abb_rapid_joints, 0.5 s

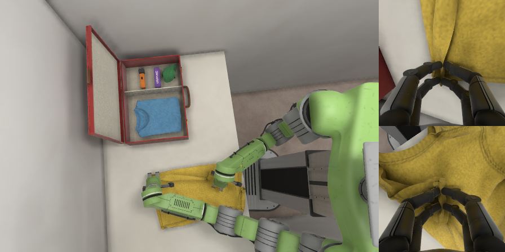R joints -34 -32 41 100 141 132 102, 301 0 33, -3 17 -98, 39 91 15, 0, tips 18 -9 145, 18 7 143, -18 8 145, -18 -8 145. L joints -15 32 7 58 159 105 80, 622 -2 25, 12 -25 -96, -11 96 -26, 0, tips 18 9 145, 18 -6 144, -18 -9 146, -18 5 143. Torso joints 748. Base. Camera 444 -34 1257, 1 -19 -98, -100 -1 -1
T_ROB_R: MoveAbsJ [-34.4,-31.6,40.5,100.3,141.1,131.7,101.9], vmax, fine, tool0;
T_ROB_R: g_MoveTo 0.0;
T_ROB_R: Set_thumb [17.9,-9.0,144.9];
T_ROB_R: Set_index [18.4,6.5,143.4];
T_ROB_R: Set_middle [-18.4,7.7,144.8];
T_ROB_R: Set_ring [-18.4,-8.1,144.7];
T_ROB_L: MoveAbsJ [-14.9,31.9,6.8,58.2,159.2,104.6,79.6], vmax, fine, tool0;
T_ROB_L: g_MoveTo 0.0;
T_ROB_L: Set_thumb [18.3,8.9,145.0];
T_ROB_L: Set_index [18.4,-6.2,143.7];
T_ROB_L: Set_middle [-18.4,-8.7,145.7];
T_ROB_L: Set_ring [-18.4,4.6,142.5];
Set_torso [748.4];
Set_base [0.0,0.0,0.0];

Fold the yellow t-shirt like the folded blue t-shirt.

T_ROB_R: MoveAbsJ [-34.9,-29.6,39.4,99.7,141.1,131.5,108.4], vmax, fine, tool0;
T_ROB_R: Set_thumb [18.2,8.9,135.4];
T_ROB_R: Set_index [18.4,-17.4,129.4];
T_ROB_R: Set_middle [-18.4,-19.3,129.4];
T_ROB_R: Set_ring [-18.4,18.8,129.4];
T_ROB_L: MoveAbsJ [-14.8,31.8,6.7,58.2,159.4,104.4,79.5], vmax, fine, tool0;
T_ROB_L: Set_thumb [18.3,-10.1,134.7];
T_ROB_L: Set_index [18.4,18.2,129.2];
T_ROB_L: Set_middle [-18.4,19.3,128.6];
T_ROB_L: Set_ring [-18.4,-17.1,130.1];
Set_base [-0.2,0.0,0.0];
